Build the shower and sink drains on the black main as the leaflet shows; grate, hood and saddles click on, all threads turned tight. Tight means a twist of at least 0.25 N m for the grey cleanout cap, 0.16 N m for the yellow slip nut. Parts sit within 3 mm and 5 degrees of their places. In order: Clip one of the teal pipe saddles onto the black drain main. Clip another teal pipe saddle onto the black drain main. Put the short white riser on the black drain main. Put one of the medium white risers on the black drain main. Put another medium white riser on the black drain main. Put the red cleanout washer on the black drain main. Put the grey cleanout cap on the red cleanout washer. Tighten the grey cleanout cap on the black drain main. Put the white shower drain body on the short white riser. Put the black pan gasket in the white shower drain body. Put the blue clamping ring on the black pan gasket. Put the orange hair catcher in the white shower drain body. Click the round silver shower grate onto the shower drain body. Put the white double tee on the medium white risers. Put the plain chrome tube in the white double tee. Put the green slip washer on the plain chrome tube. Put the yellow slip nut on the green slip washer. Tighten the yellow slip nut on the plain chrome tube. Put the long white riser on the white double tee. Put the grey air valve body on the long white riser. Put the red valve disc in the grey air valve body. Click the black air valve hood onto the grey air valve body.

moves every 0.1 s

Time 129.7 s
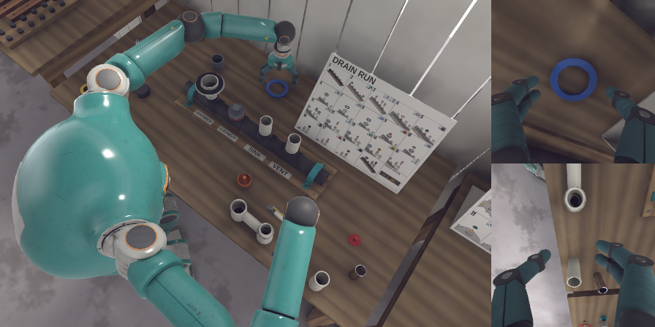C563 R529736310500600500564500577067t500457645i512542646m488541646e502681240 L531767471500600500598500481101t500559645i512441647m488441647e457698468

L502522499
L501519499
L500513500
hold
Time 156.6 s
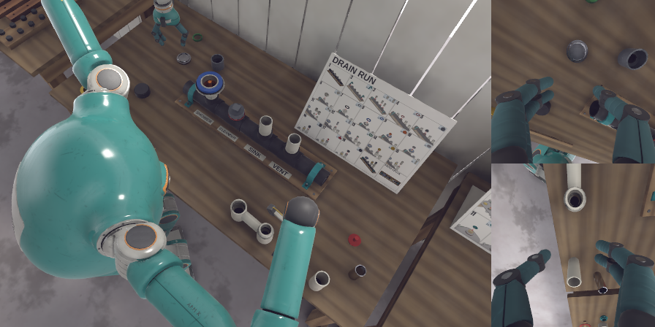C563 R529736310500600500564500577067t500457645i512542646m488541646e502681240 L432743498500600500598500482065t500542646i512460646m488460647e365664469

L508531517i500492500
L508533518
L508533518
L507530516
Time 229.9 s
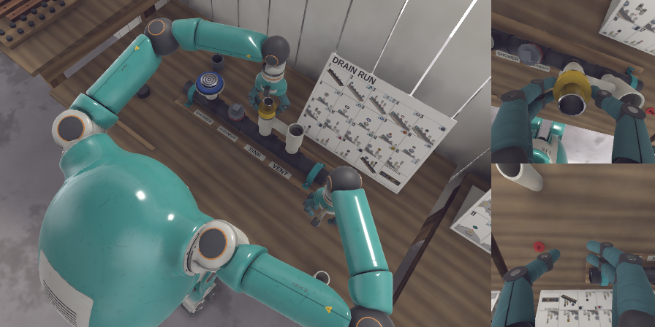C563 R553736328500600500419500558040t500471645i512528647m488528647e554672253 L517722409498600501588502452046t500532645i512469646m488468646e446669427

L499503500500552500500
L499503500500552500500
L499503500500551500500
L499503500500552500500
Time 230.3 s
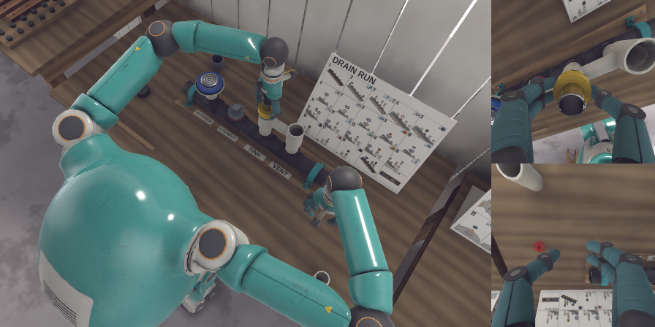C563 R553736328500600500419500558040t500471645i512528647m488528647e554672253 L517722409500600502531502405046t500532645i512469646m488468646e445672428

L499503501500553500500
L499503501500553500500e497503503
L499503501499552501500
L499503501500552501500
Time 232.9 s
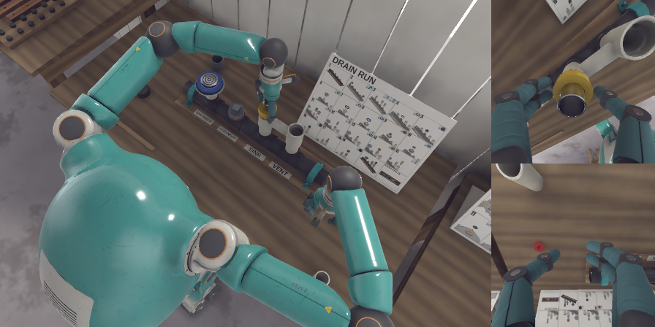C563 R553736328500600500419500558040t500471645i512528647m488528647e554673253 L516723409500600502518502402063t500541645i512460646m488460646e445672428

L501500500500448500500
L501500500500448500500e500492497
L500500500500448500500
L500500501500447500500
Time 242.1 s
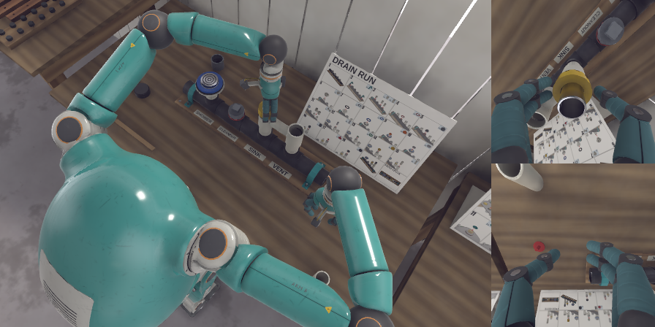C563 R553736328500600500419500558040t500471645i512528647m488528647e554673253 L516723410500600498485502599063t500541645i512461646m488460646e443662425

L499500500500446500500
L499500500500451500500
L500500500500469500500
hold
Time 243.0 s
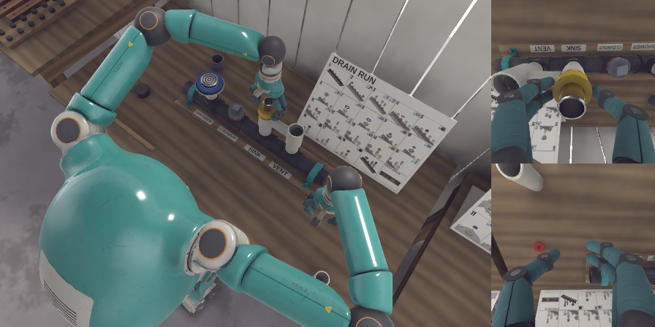C563 R553736328500600500419500558040t500471645i512528647m488528647e554673253 L516723410501600499426501567051t500534645i512466647m488466646e442659424

Lt500498500i500502500m500501500
Lt500488497i500509498m500507499
Lt500478493i500517496m500515497
Lt500474491i500521494m500519495
Lt500472491i500523494m500521495
L500500500500511500500
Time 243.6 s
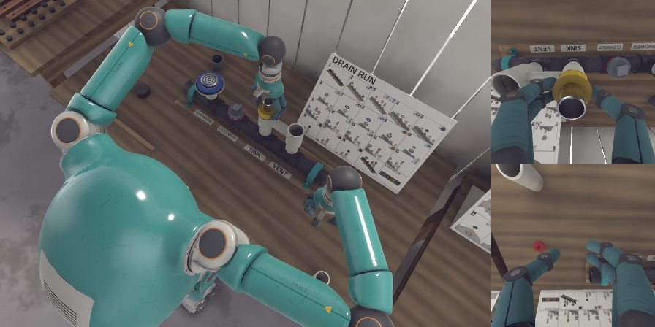C563 R553736328500600500419500558040t500471645i512528647m488528647e554673253 L516723410501600499428502569046t500532645i512468646m488469646e442659424

L500500500500531500500i500523494
L500500500500545500500
L500500500500551500500
L500500500500551500500
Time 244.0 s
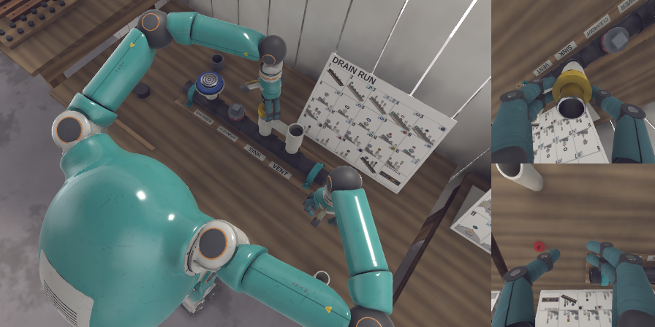C563 R553736328500600500419500558040t500471645i512528647m488528647e554673253 L516723410501600498476502597046t500531645i512468646m488469646e443662426

L500500500500551500500
L500500500500551500500e503505500
L500500500500551500500
L500500500501550500500
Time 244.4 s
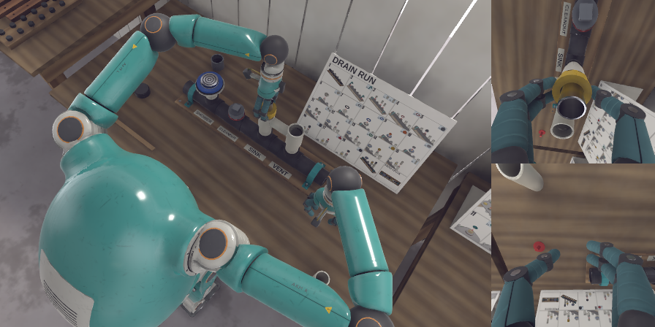C563 R553736328500600500419500558040t500471645i512528647m488528647e554673253 L517723410499600498557502582046t500531645i512468646m488469646e444665426

L500500500501551500500
L500500500500552500500
L500500500500551500500
L500500500500551500500
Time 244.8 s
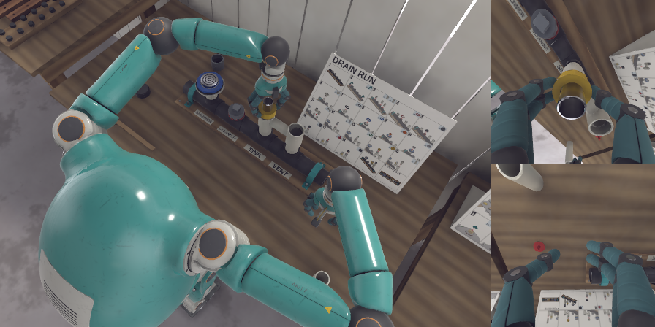C563 R553736328500600500419500558040t500471645i512528647m488528647e554673253 L517723409498600500598502520046t500531645i512468646m488469646e445668427

L499500500500550500500
L499500500500551500500
L499500500500552500500e500503501
L500501500500552500500
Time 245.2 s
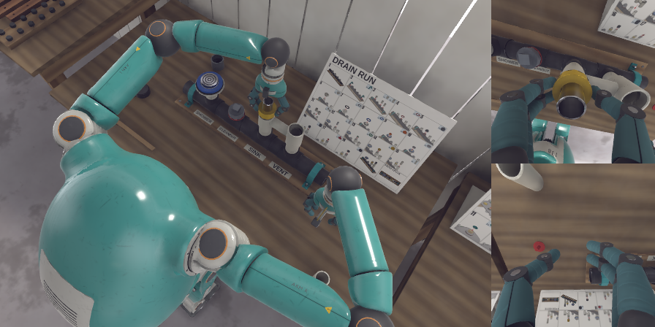C563 R553736328500600500419500558040t500471645i512528647m488528647e554673253 L517723409498600501584502446046t500532645i512468646m488469646e446670427

L499501500500551499500
L499501500500551500500
L499501500500551500500
L499501500500551500500
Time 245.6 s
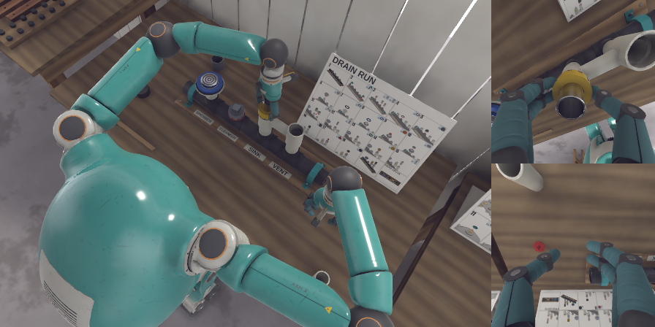C563 R553736328500600500419500558040t500471645i512528647m488528647e554673253 L516724409500600502524502403046t500532645i512468646m488469646e445673428

L499501500500551500500
L500501500500540500500e499501501
L500501500500519500500
hold
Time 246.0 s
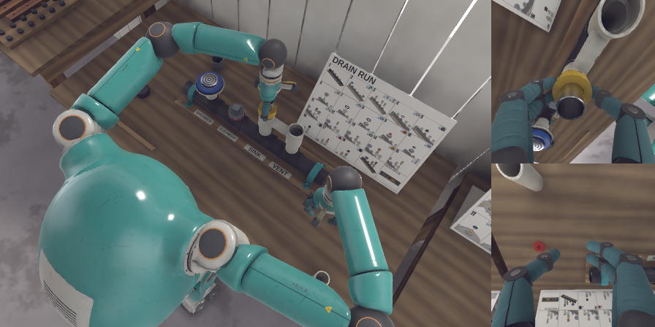C563 R553736328500600500419500558040t500471645i512528647m488528647e554673253 L516724409500600502479502402046t500532645i512468646m488469646e445673428

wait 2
Lt500486497i500512498m500511498
Lt500499500i500501500m500501500
Lt500501500i500499500m500499500
L500501500500496500500t500502500i500497500m500497500
L500501500500479500500t500503500i500497500m500496500
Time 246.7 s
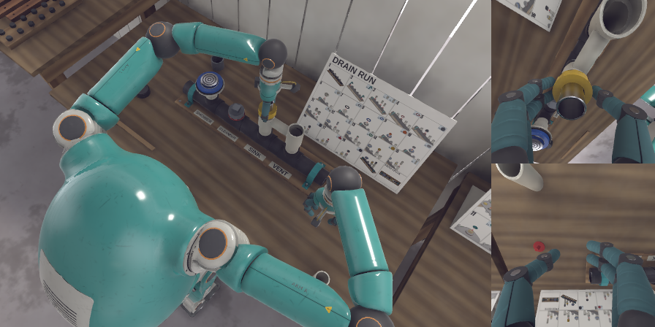C563 R553736328500600500419500558040t500471645i512528647m488528647e554673253 L516724409500600502485502401052t500535645i512465647m488466647e445673428

L501500500500460500500t500507500i500493500m500493500
L501499500500451500500t500507500i500495500
L501499500500449500500
L500500500500449500500t500502500
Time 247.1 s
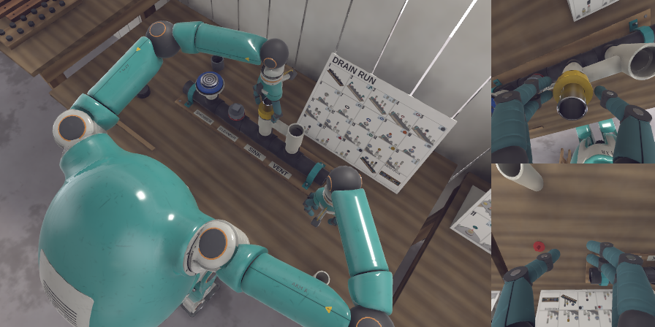C563 R553736328500600500419500558040t500471645i512528647m488528647e554673253 L517724409499600502554502416064t500541645i512460647m488460647e446672428

L500500500500450500500
L500499501500450500500
L501499501500450500500e499493498
L501500500500450500500
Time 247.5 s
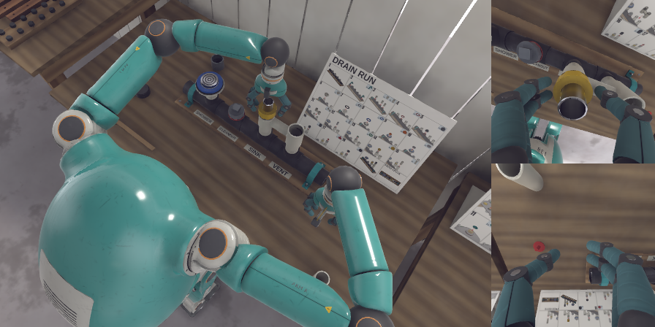C563 R553737328500600500419500558040t500471645i512528647m488528647e554673253 L517724409498600500597502475064t500542645i512460647m488460647e445670427

L500500500500449500500
L500500501500449500500
L500500501500450500500
L500500500500449500500
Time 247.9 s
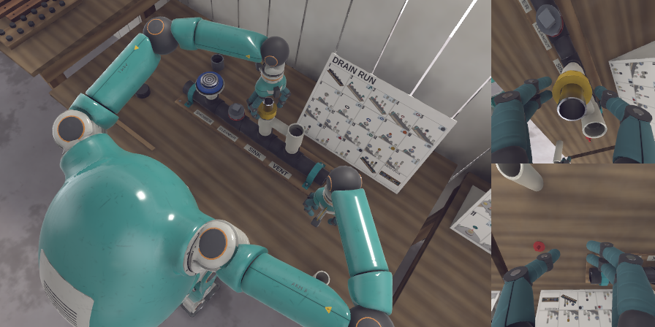C563 R553736328500600500419500558040t500471645i512528647m488528647e554673253 L517724409499600499588501548064t500542645i512460647m488460647e445668427

L499500500500449500500e498490498
L499500501500449500500
L500499500499449500500
L500500500499449500500
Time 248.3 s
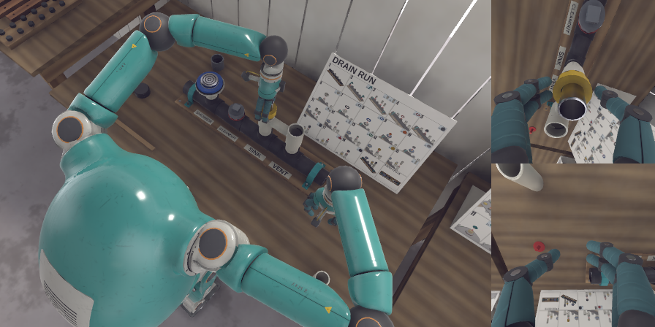C563 R553736328500600500419500558040t500471645i512528647m488528647e554673253 L517724409500600498530502595064t500542645i512460647m488460647e444664426

L499500500500450501500
L499500500500450500500
L500499500500453500500
L500500500500470500500
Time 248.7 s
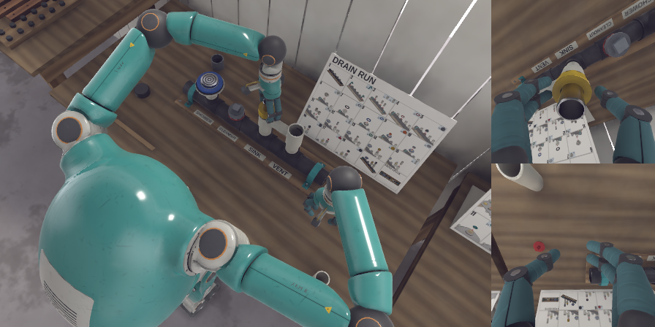C563 R553736328500600500419500558040t500471645i512528647m488528647e554673253 L516723410501600499462502592064t500542645i512460647m488460647e443661426

hold
hold
hold
Lt500491500i500508500m500508500
Lt500488500i500512500m500512500
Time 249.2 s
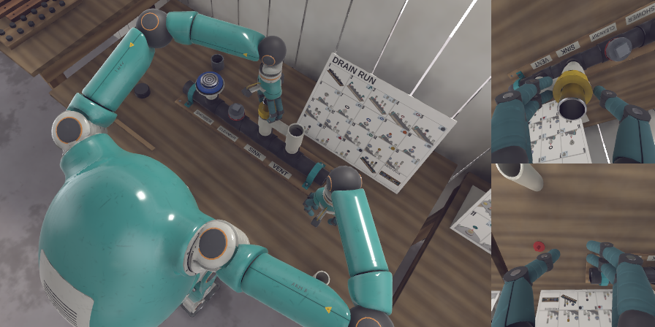C563 R553736328500600500419500558040t500471645i512528647m488528647e554673253 L516724409501600499458502591061t500540645i512461647m488461647e443661425

Lt500488500i500512500m500512500
Lt500494499i500504499m500504499
Lt500485496i500511497m500510497
Lt500475492i500518495m500518495
L500500500500511500500t500474491i500520495m500519495
L500500500500531500500t500472490i500523494m500521494
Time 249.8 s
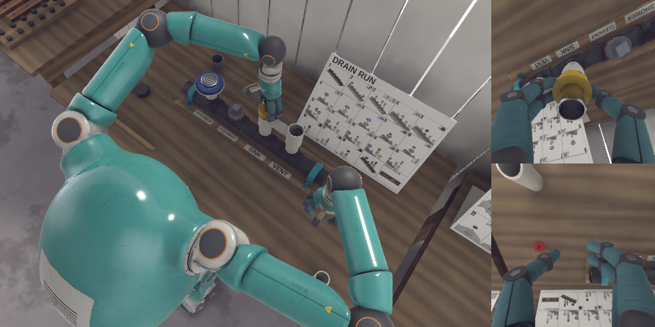C563 R553736328500600500419500558040t500471645i512528647m488528647e554673253 L516724410501600499464502593047t500532645i512468646m488469646e443661426

L500500500500545500500t500473491
L500500500500549500500
L500500500500550500500
L500501500500550500500
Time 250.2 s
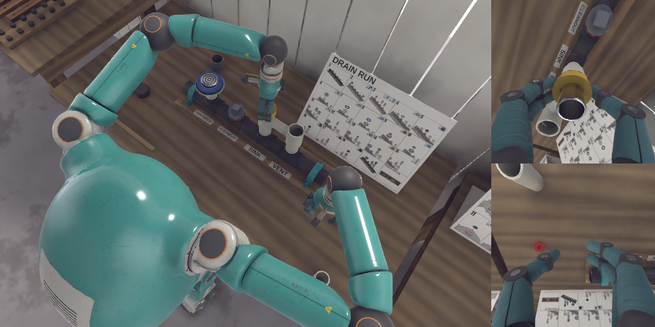C563 R553736328500600500419500558040t500471645i512528647m488528647e554673253 L517724410500600498533502595046t500532645i512468646m488469646e444665427

L500501500500550500500e502504500
L500501500500550500500
L500501500501550500500
L500501500500551500500
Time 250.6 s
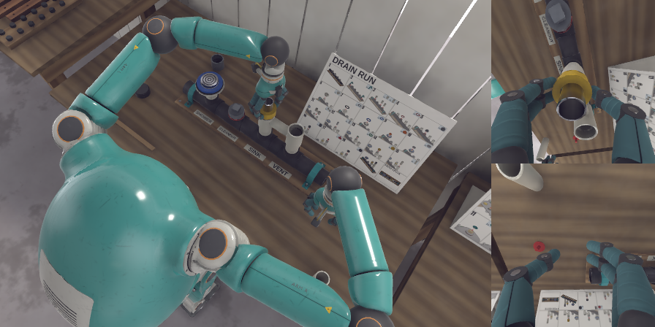C563 R553736328500600500419500558040t500471645i512528647m488528647e554673253 L517724409498600499588502548046t500532645i512468646m488469646e445667426

L500501500500551500500
L500502500500550500500
L499502500500550500500
L499502500500550500500
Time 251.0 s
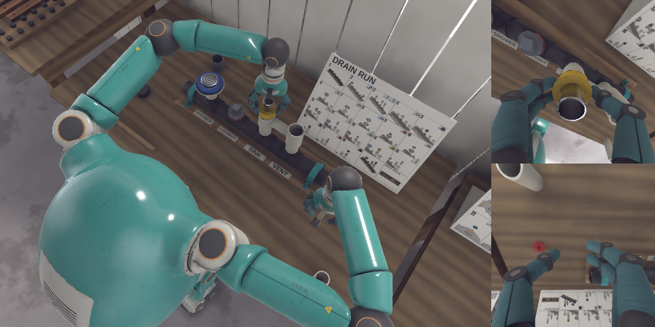C563 R553736328500600500419500558040t500471645i512528647m488528647e554673253 L517724409498600500597502474046t500532645i512468646m488469646e446670427

L499502500500550500500
L499502500500551500500
L499503500500551500500e499504502
L499503500500550500500
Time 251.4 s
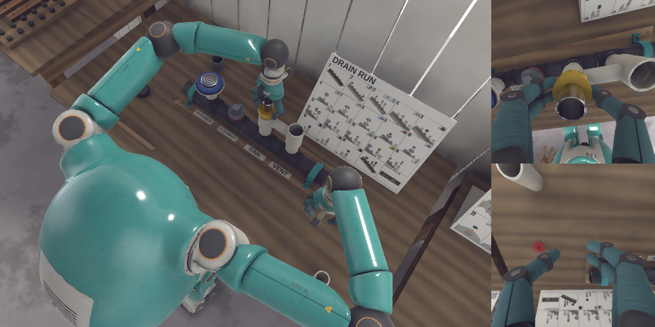C563 R553736328500600500419500558040t500471645i512528647m488528647e554673253 L517724409499600502553502415046t500532645i512468646m488469646e446672428

L499503500500546500500
L499503501500538500500
L500503501500529500500
L500502501500522500500
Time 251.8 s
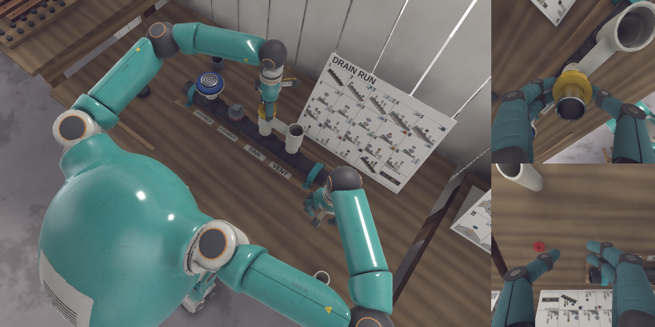C563 R553736328500600500419500558040t500471645i512528647m488528647e554673253 L516724409500600502499502400046t500532645i512468646m488469646e445674429

L500502500500516500500
L500503500500512500500
L500503500500509500500
hold
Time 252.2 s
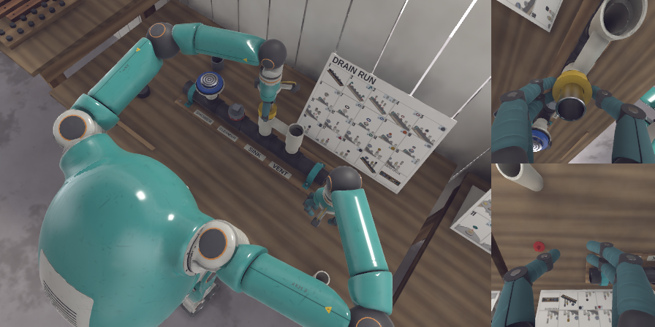C563 R553736328500600500419500558040t500471645i512528647m488528647e554673253 L516724409501600502481502402046t500532645i512468646m488469646e445674429

hold
L499505500
L499507499
L499505499
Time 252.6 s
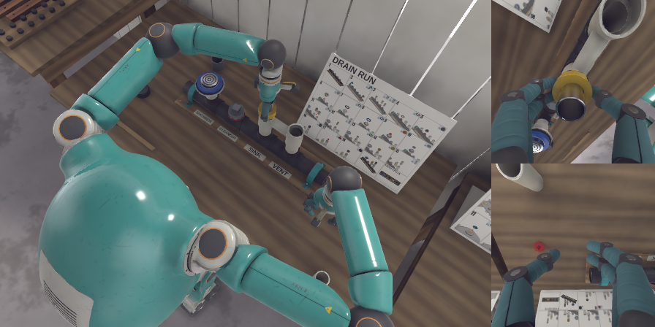C563 R553736328500600500419500558040t500471645i512528647m488528647e554673253 L516724409501600502480502402046t500532645i512468646m488469646e445674429

L499502499
hold
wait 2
L500502500t500486497i500512498m500511498
L500501500t500501500i500501500m500501500
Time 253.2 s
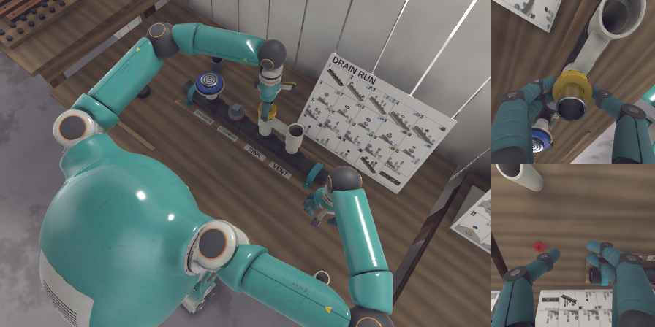C563 R553736328500600500419500558040t500471645i512528647m488528647e554673253 L516724409501600502479502402047t500532645i512468646m488469646e445674429

Lt500501500i500499500m500499500
L499499499t500502500i500497500m500497500
L500491499t500503500i500496500m500496500
L500480499t500507500i500494500m500493500
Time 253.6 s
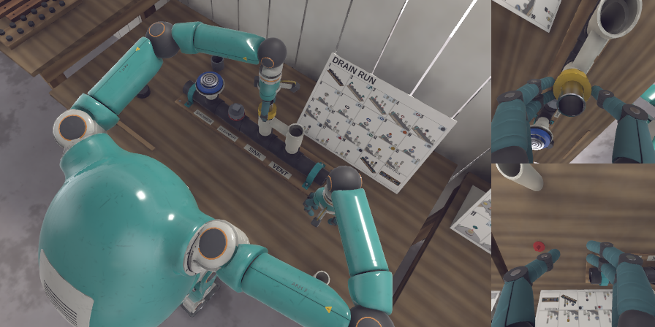C563 R553736328500600500419500558040t500471645i512528647m488528647e554673253 L516721409501600502479502402054t500536645i512464647m488465646e445674429

L500468499t500506500
L500462500i500497500
L500466500
L499475499
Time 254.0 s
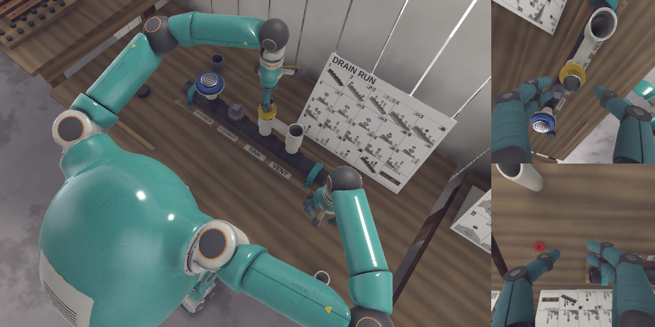C563 R553736328500600500419500558040t500471645i512528647m488528647e554673253 L516707409501600502479502402063t500541645i512460647m488460646e445667426

L500487500
L500496500
hold
hold
Rt500496500i500504500m500504500 L492503508500498500500e490498507
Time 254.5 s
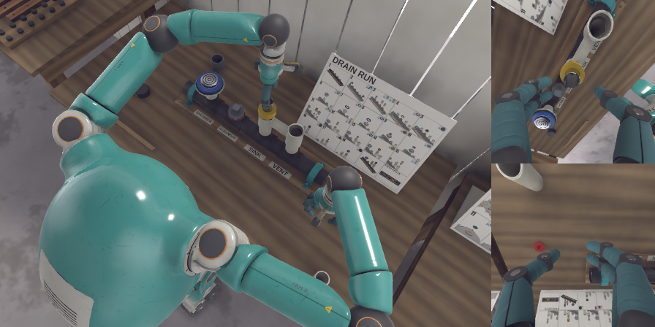C563 R553736328500600500419500558040t500471645i512528647m488528647e554673253 L516705409501600502479502402063t500541645i512460647m488460646e446665425

Rt500491500i500509500m500509500 L483506517500496500500
Rt500491500 L472508527500494500500
L464511534499493500500
L459513538499492500500
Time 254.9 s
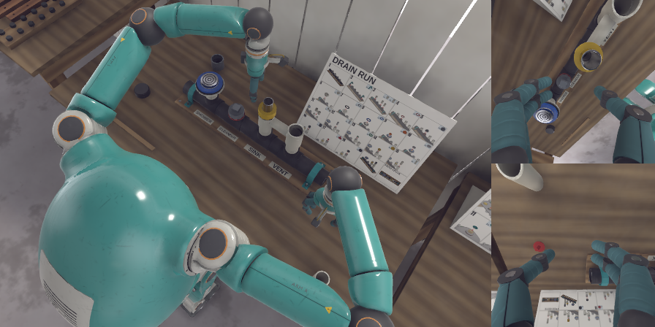C563 R553736328500600500419500558057t500463645i512536647m488536647e554673253 L505708419501600502487502401063t500541645i512460647m488460646e433666434

L459513539500491501500
L459513539500491501500
L458513539500491500500
L459513538500491500500e455506512
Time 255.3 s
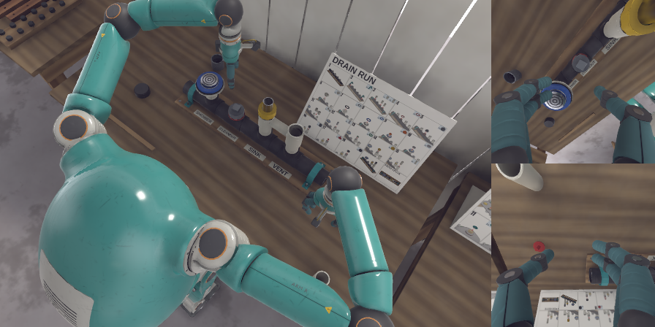C563 R553736328500600500419500558058t500462645i512537647m488537647e554673253 L487714436500600502500502400064t500541645i512460647m488460646e414671443

L459513539500491500500e456504508
L458513539499492501500
L458514539499492501500
L459513539500491500500
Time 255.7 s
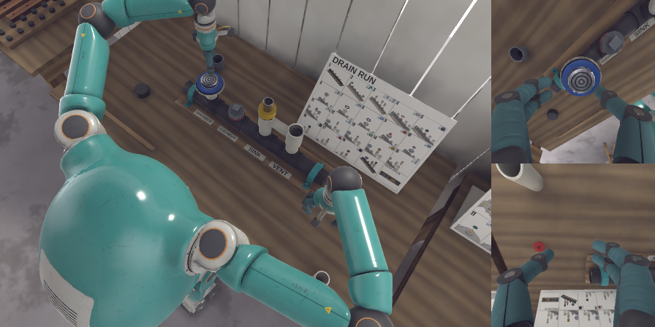C563 R553736328500600500419500558058t500462645i512537647m488537647e554673253 L471719451500600500512501401064t500541645i512460647m488460646e396674446

L459513539500491500500
L459513538500491500500
L459513538500491500500
L459513538500491500500e473501495
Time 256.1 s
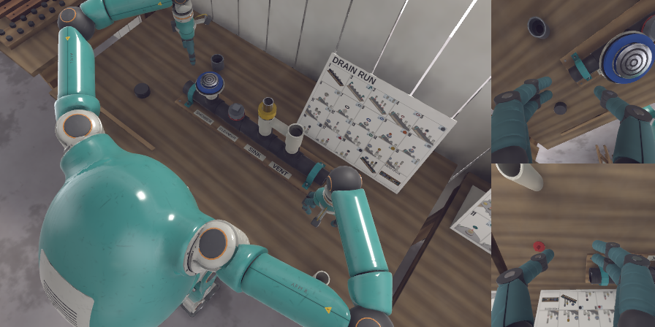C563 R553736328500600500419500558058t500462645i512537647m488537647e554673253 L451726470500600500527500404064t500541645i512460647m488460646e381677445

L459513539501491500500
L459513539501492500500
L458514539500492500500
L459513538500491500500
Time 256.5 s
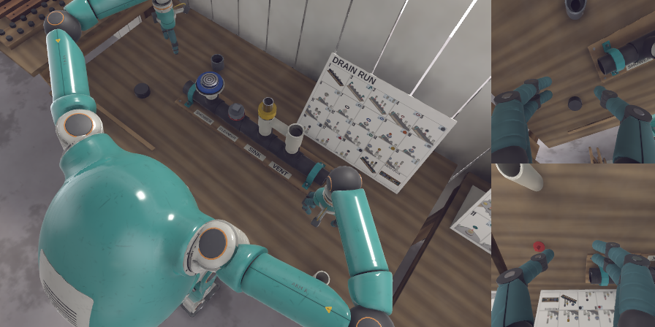C563 R553737328500600500419500558058t500462645i512537647m488537647e554673253 L433731487500600500539500408064t500541645i512460647m488460646e372678443

L459515537500491500500
L461520536500491500500
L466524532500492500500
L478526521501494500500
